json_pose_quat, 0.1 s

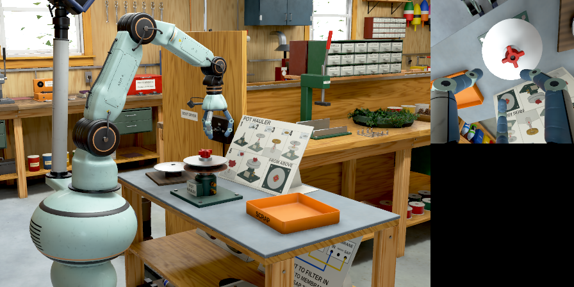R 472 30 254, -1 -4 -100, 82 57 -3, 73, tips 0 -47 147, 38 22 147, -38 22 147. Base. Camera -618 -1592 615, 55 81 -20, 83 -56 -1
{"arm": {"position": [0.472, 0.030, 0.254], "rotation": [0.006, 0.464, 0.886, -0.017], "gripper": 0.073, "thumb": [0.000, -0.047, 0.147], "index": [0.038, 0.022, 0.147], "middle": [-0.038, 0.022, 0.147]}, "base": [0.000, 0.000, 0.000]}

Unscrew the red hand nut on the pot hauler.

{"arm": {"position": [0.473, 0.039, 0.243], "rotation": [-0.003, 0.493, 0.870, 0.000], "gripper": 0.057, "thumb": [0.000, -0.041, 0.146], "index": [0.032, 0.018, 0.146], "middle": [-0.032, 0.019, 0.146]}}
